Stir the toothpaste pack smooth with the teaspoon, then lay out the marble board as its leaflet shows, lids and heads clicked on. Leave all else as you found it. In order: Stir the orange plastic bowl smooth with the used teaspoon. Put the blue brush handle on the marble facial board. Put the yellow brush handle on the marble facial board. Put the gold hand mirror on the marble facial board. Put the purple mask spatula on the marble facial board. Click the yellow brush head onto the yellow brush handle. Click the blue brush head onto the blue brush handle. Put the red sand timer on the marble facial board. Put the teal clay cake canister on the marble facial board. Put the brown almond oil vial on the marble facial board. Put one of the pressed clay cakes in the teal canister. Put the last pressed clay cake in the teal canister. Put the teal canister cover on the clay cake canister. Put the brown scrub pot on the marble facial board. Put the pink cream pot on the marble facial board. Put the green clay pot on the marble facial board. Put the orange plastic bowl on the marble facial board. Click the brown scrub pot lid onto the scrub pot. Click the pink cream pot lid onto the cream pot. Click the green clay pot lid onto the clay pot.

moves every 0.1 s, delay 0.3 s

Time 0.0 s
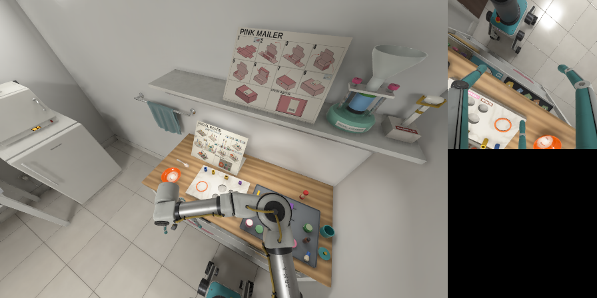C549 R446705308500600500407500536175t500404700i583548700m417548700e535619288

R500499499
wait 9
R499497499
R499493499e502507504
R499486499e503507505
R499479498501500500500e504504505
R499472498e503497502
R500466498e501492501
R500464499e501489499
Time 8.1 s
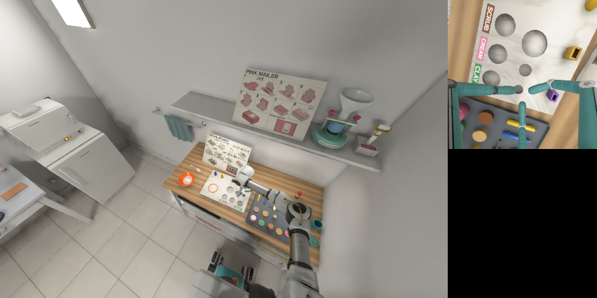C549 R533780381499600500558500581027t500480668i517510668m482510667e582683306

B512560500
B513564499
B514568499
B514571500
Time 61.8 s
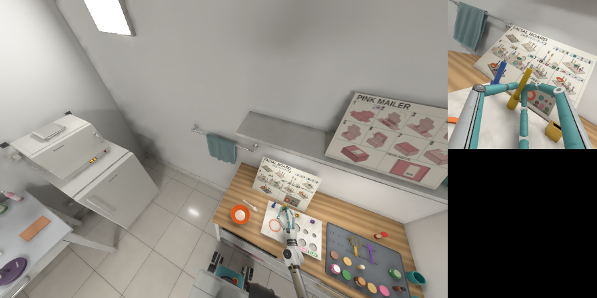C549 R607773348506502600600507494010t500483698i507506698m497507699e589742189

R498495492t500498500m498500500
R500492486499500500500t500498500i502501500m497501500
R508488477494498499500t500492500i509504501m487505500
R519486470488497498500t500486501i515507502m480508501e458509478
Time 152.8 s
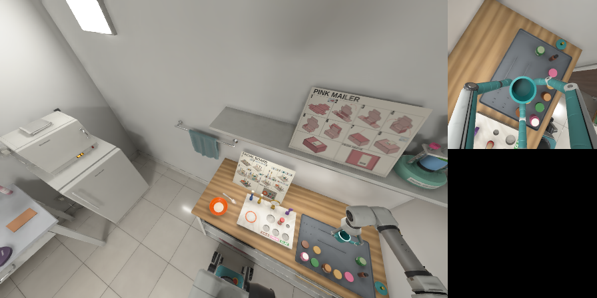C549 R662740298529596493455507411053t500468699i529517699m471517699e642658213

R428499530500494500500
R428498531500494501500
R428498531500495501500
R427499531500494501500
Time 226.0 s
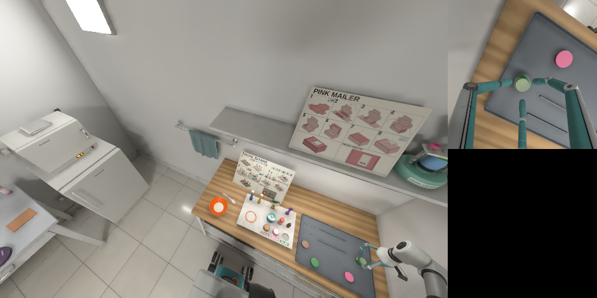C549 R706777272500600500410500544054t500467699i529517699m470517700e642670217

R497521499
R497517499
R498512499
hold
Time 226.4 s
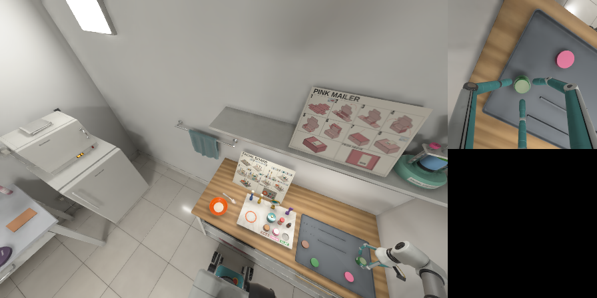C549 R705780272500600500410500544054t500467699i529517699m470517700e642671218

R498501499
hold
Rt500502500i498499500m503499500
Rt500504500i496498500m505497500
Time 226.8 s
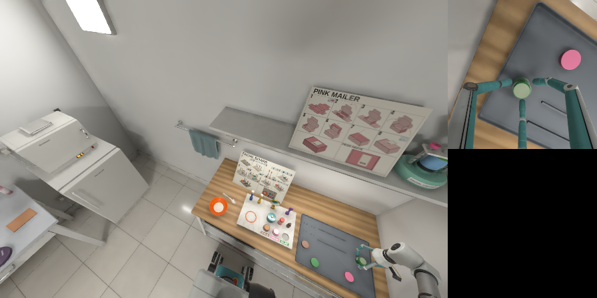C549 R705785272500600500410500544054t500467699i529517699m470517700e642674219

Rt500504500
Rt500504500i496498500m505497500
Rt500504500i496497500m505497500
Rt500504500i496497500m505497500
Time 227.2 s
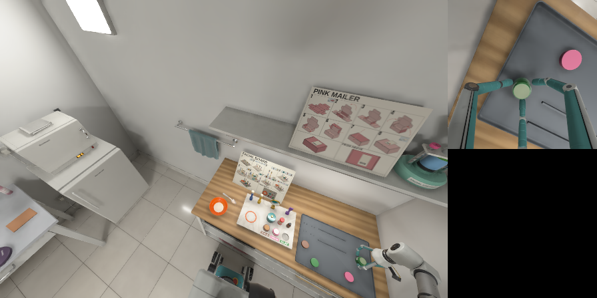C549 R705785272500600500410500544048t500470699i526515699m474515700e642674219

Rt500499500i496497500m500500499
Rt500504499i495498499m505497498
Rt500509497i489494496m512493496
Rt500515496i484491494m519489494
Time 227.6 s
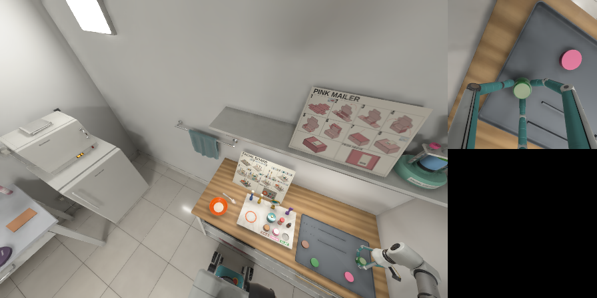C549 R705785272500600500410500544041t500472700i523513700m477513700e642674219

Ri484490494
Ri484490495
hold
hold
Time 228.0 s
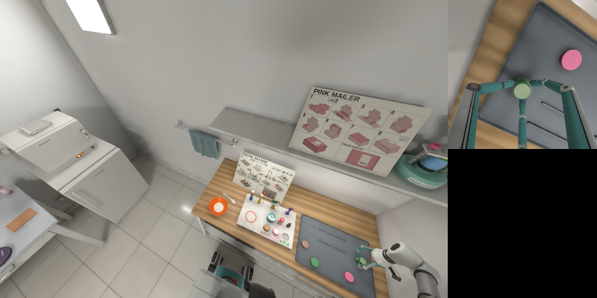C549 R705785272500600500410500544038t500474699i522513699m478513699e642674219

R496490500500498499500
R492483501500494499500
R475480506500483499500
R456482512500470500500
R439487518500458500500
R430491521499452500500
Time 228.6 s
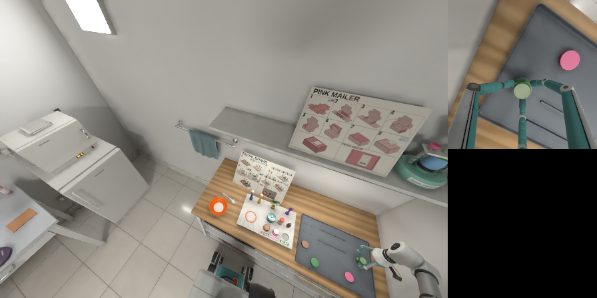C549 R704783272501600500409501541038t500474699i522513699m478513699e642673218

R425494522499449500500
R423495522499448500500
R423496522499448500500e500494496
R423496522500448500500
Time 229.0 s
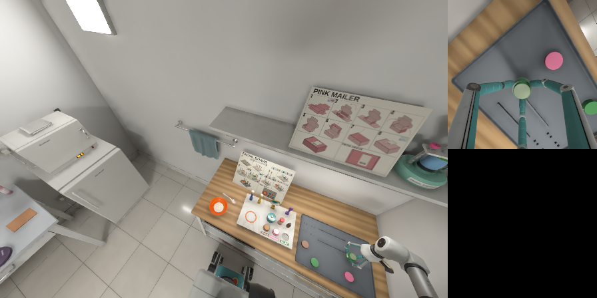C549 R687779278501600500400501500038t500474699i522513699m478513699e642668210

R423496522500448500500
R423497522499448500500
R424497522499448500500
R424497522499448500500
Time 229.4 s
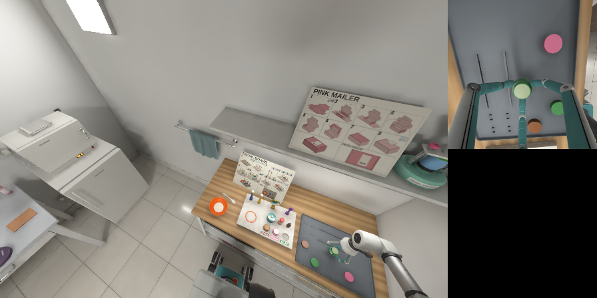C549 R664779285502600500416502446038t500474699i522513699m478513699e642666207

R424497522499448500500
R424496522499448500500e502501529
R424496523499448501500e501502536
R424496522499449501500e500501540
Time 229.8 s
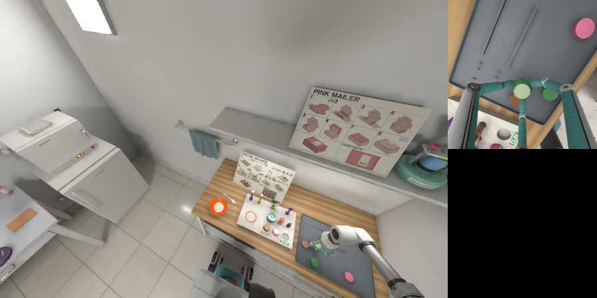C549 R640779292503600500459501409038t500474699i522513699m478513699e642667211

R426497521500450500500
R431499519500453500500
R446503515500462500500
R463508510500473500500
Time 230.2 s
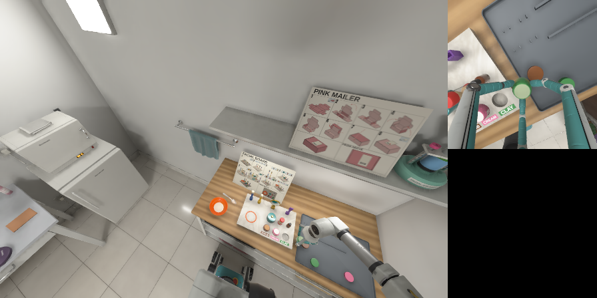C549 R617778299502600500514500401038t500474699i522513699m478513699e643667221

R480508505500484500500
hold
Ri483491494
hold
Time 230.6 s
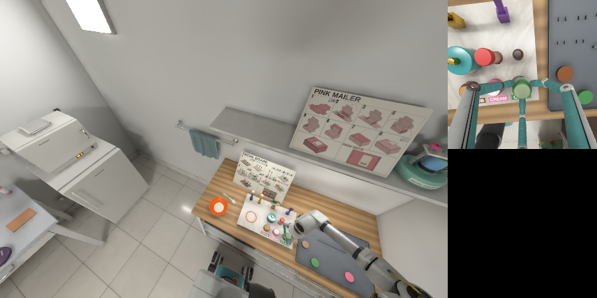C549 R601779304503600501552500414038t500474699i522513699m478513699e642669234

hold
hold
hold
R499499500
hold
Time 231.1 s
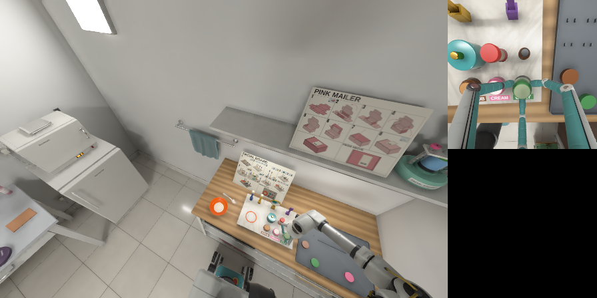C549 R600780304502600502555500417038t500474699i521513699m478513699e642670235

R500499500
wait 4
R500500500498500503500
R501501501497500505500
R502503501497500505500
R501504501
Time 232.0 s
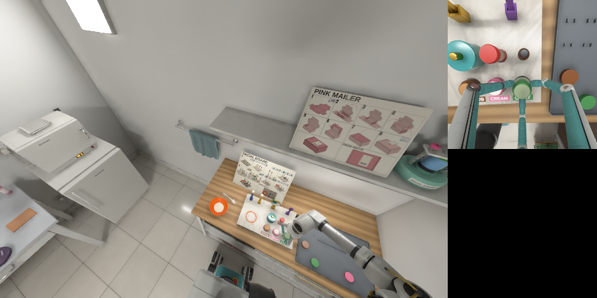C549 R600780304502600501555500417038t500474699i521513699m478513699e642670235

R499505500500500502500
R499506500i484490494
R499507500
R499506500
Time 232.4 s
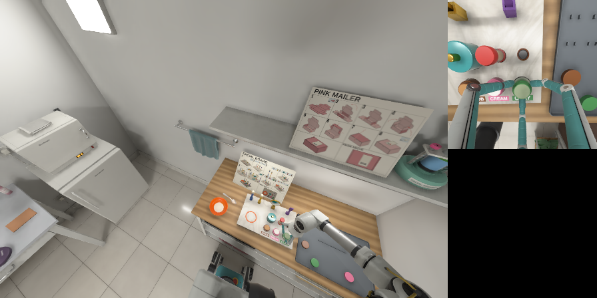C549 R601782304497600498555500417038t500474699i521513699m478513699e641670235

R498504499
hold
hold
hold
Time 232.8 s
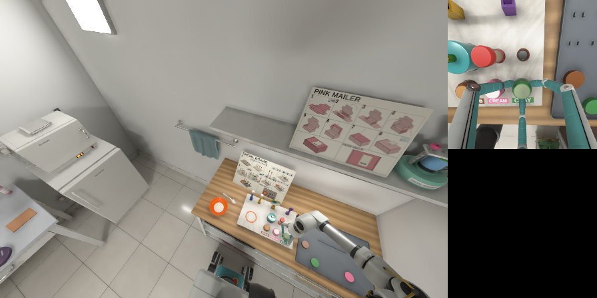C549 R601784305496600499555501417038t500474699i522513699m478513699e641671236

R499499500t500506499i492495498m509495498
R499498500t500501500i500500501m500500501
Rt500499500i501501500m499500500
Rt500499500i501501500m499501500
Rt500498499i502501499m499501499
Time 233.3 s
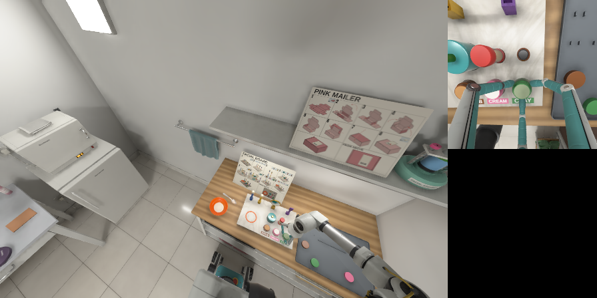C549 R601784304497600499555501417039t500473699i522513699m478513699e641672236

R499498499t500497500i502501500m498501500
R499491499t500497500i502501500m498501500
R497482500t500497501i503502501m496502500
R490467503500498499500t500492501i508504501m492505500e501487500
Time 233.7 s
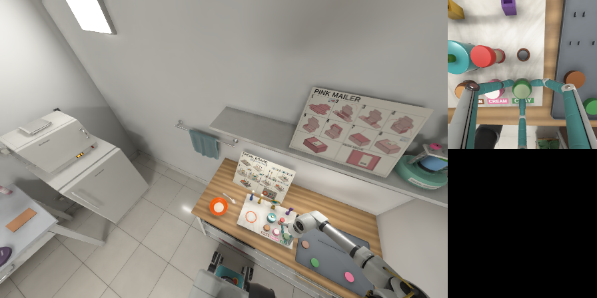C549 R601784305497600499555501417044t500471698i524514699m476514699e641672236

R480458508500496499500t500487501i513507501m488507500
R462463516500493499500t500484500i515509500m486508500
R446475523500492500500t500483500i516509500m485509500
R434488527500491500500t500483500i515509500m485509500
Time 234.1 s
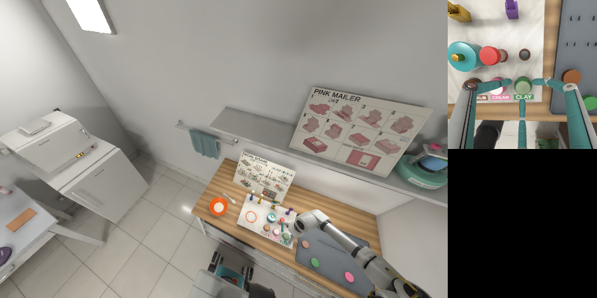C549 R599779305497600499556501417058t500464700i530517700m469518700e641670235

R430495530500491499500t500483500i515509500m484509500e479504564
R428498530500491499500t500483500i515509500m485509500e474504567
R428499530500492499500t500483500i515509500m485509500
R428499530500492500500t500485500i514508500m486508500
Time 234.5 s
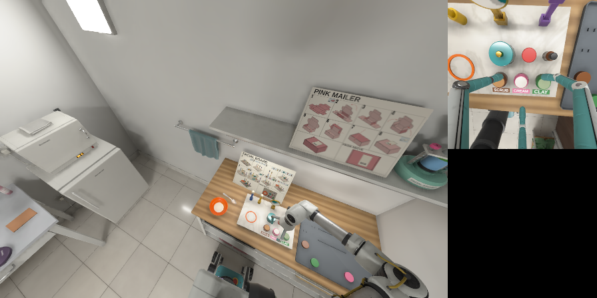C549 R584771312497600499563501422103t500441700i550529700m450529700e639668246

R427499531501492500500i509505499
R427499531501491500500
R427499530501491500500e453508556
R428499530501491500500e450506553
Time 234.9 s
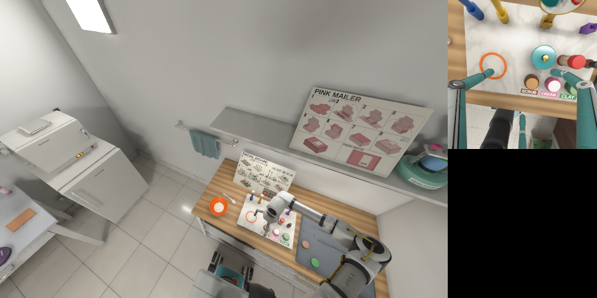C549 R562771321499600498570500428147t500419700i569540700m431540700e630669268

R428499530501491500500
R428499530501491500500
R428499530501491500500
R428499531501492500500
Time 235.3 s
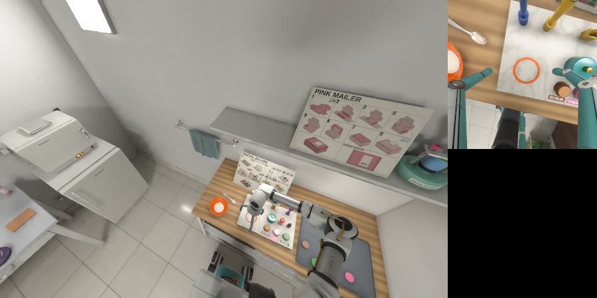C549 R540771331499600499576500435152t500418700i571541699m429541700e616672286

R428499531501492499500
R428499530501492499500
R428500530501491499500
R431504529501491500500
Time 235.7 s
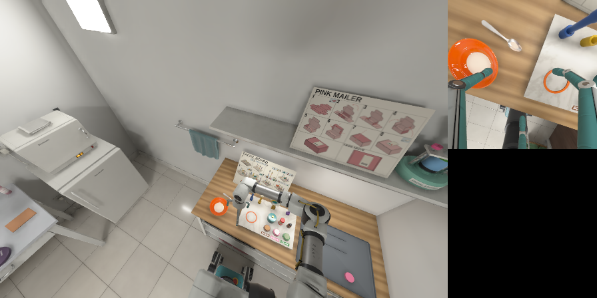C549 R518771341499600499582500443152t500418700i571541699m429541700e597674301

R438510526501492500500
R455516518501494500500
R473519510501496500500
R489515504
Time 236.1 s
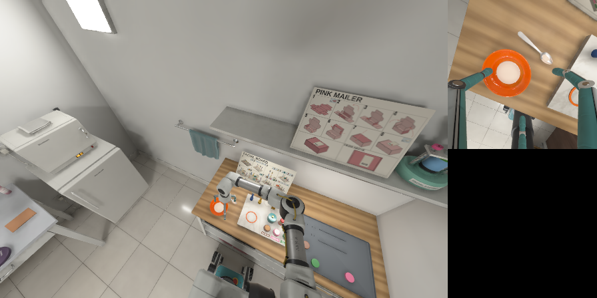C549 R497771350501600499587499451152t500418700i571541699m429541700e575677310

hold
R499503499501499501500
R499500499
hold
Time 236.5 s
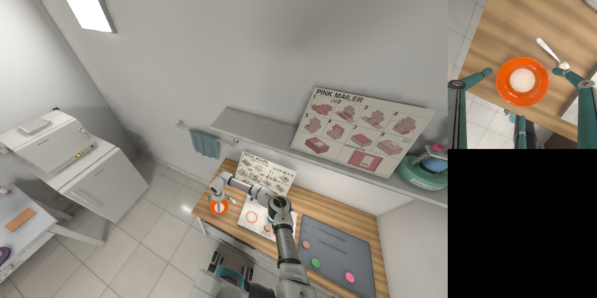C549 R489777354501600499589499455152t500418700i571541699m429541700e564681312

hold
R499505500
R500510501
R500516501
R500518501
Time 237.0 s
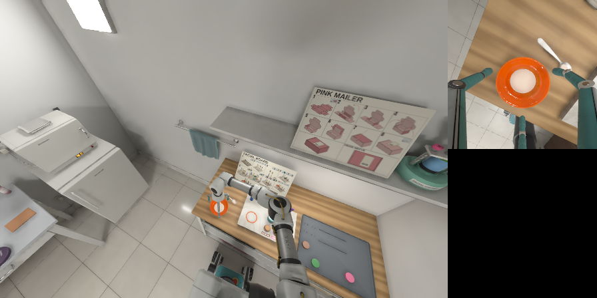C549 R489777354500600500590500456152t500418700i571541699m429541700e564681312

R499516500
R499511500
hold
hold
